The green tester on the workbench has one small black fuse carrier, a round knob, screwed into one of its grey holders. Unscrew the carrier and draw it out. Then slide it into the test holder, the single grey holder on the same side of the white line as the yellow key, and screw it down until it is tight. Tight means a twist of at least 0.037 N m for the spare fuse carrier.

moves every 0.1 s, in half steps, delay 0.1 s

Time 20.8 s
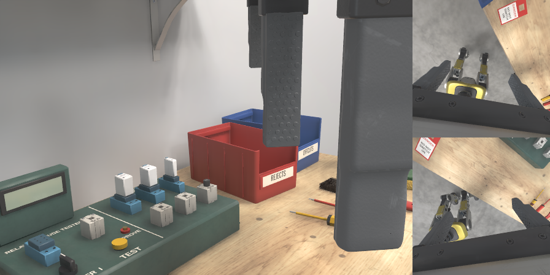C515 R514515381500600500492500600110e576481411 L509516301500600500491500600110e537475235

hold
R500500503500502500500
R498498510499508501500
R494498525497518506500
R491496542494530508500
R487496559493544510500
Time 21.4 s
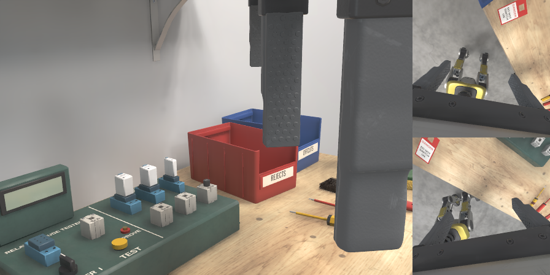C515 R513514383498600499498501600110e577482412 L509516301500600500491500600110e537475235

R488500575491556511500
R488506589488566511500
R489514602484574510500e521550530
R490526612483582508500e518560533
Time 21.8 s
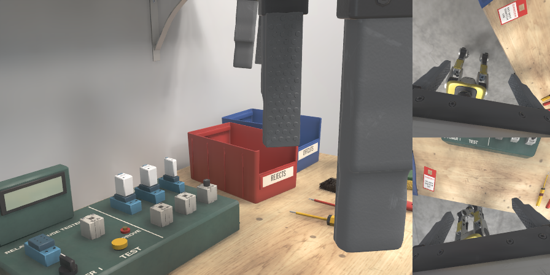C515 R511514399489599494536509593110e581489417 L509516301500600500491500600110e537475235

R493540614482586504500e512566533
R493554614479590501500e506568530
R490568609477592497500e498570527
R488580600478592491500e487570524
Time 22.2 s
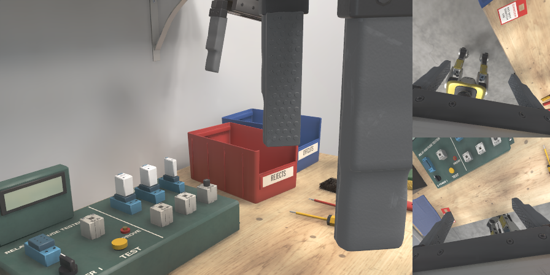C515 R509522422480597489582522552110e584502424 L509516301500600500491500600110e537475235

R485588589479588487500e477568519
R484592576482584484500e470566515
R479590562486582480500e460560510
R475586549491576479500e455552507
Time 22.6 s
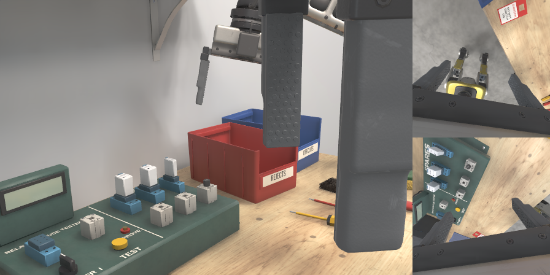C515 R507540441480597486598518488110e580517428 L509517301500600500491500600110e537475235

R472578538496570479500e455540502
R471566530500564480500e455530499
R473554523503556480500
R474542519506550483500
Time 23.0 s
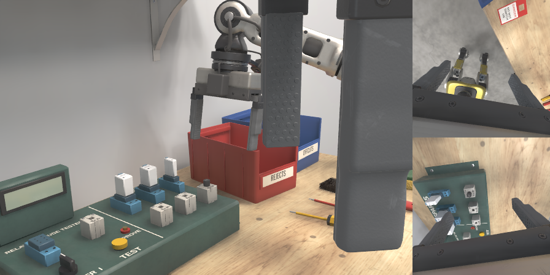C515 R501557450489599490580502440110e570526429 L509516301500600500491500600110e537475235

R477532516507542487500e461512493
R481520512510534490500e472500494 Le499496499
R484512510509528492500e479498495
R487506507507520496500e482498495 Le500502500
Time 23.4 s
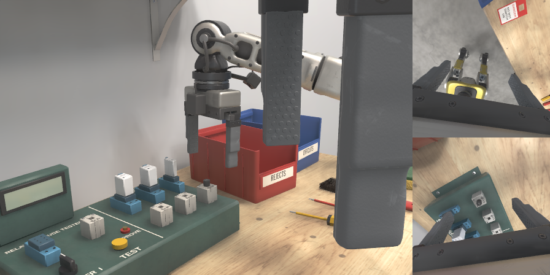C515 R496564454498600496557498418110e561529428 L509516301500600500492500600110e537474235

R494506506504512496500
hold
R500500500
hold
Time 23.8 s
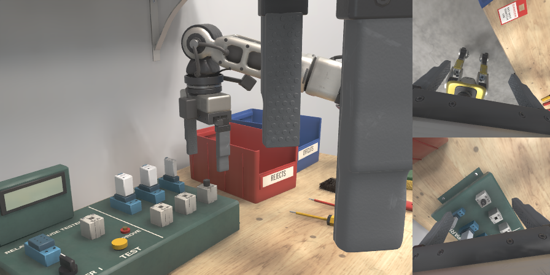C515 R495565455500600500548500412110e558529427 L509516301500600500491500600110e537474235

hold
R500504497500500500460
R499508496500500500460
R500516494500500500460
R500520494500500500460
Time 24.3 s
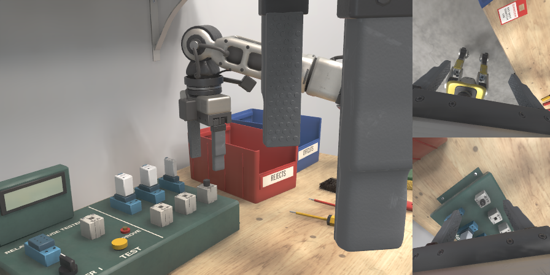C515 R495566454500600500548500412070e559529427 L509516301500600500491500600110e537474235

R500526497500500500463
R499530499
R499530499
R500526500
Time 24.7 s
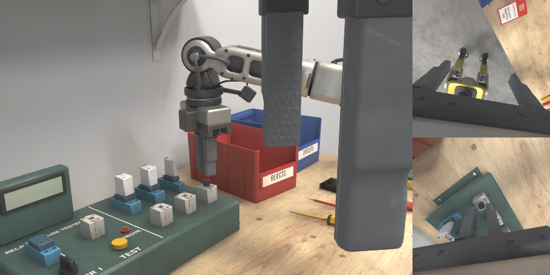C515 R495571454500600500548500412018e560529427 L509516301500600500491500600110e537474235

R500518500
R500512500
R500506500
hold
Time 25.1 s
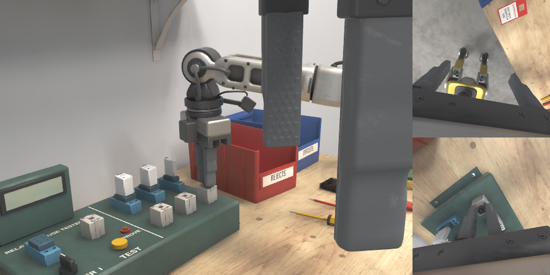C515 R494575454500600500548500412018e561530428 L509516301500600500491500600110e537474235

hold
R500500500500500500497
hold
R500500500500500500497
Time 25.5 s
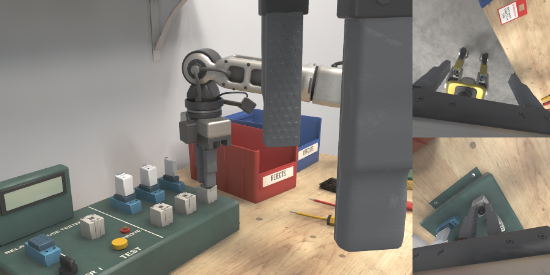C515 R495576454500600500548500412015e561530428 L509516301500600500491500600110e537474235

hold
R500500500500500500497
hold
R500500500500492500500
R500500500500454500500
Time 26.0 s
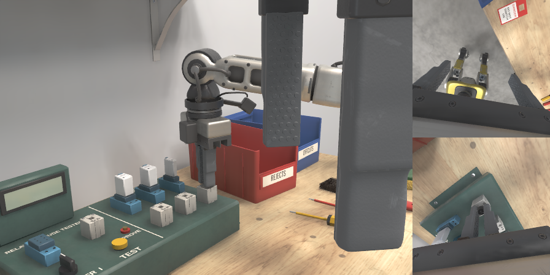C515 R495576454500600500548500412011e561530428 L509516301500600500491500600110e537474235

R500500500500412500500
R500498500500390500500
R500498500500386500500
R500498500500386500500
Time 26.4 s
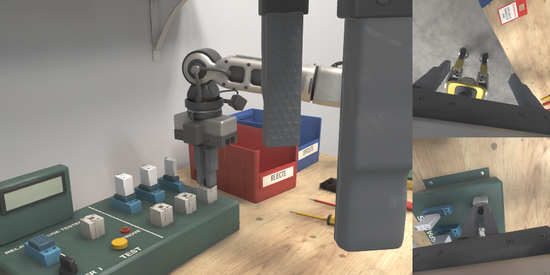C515 R495576454500600500586500449011e561530428 L509516301500600500491500600110e537474235

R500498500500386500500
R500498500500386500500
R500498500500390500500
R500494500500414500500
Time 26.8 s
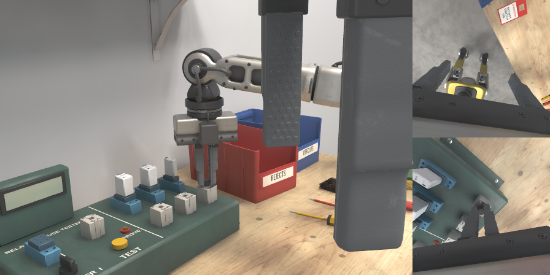C515 R495575454500600500596500529011e561530428 L509516301500600500491500600110e537474235

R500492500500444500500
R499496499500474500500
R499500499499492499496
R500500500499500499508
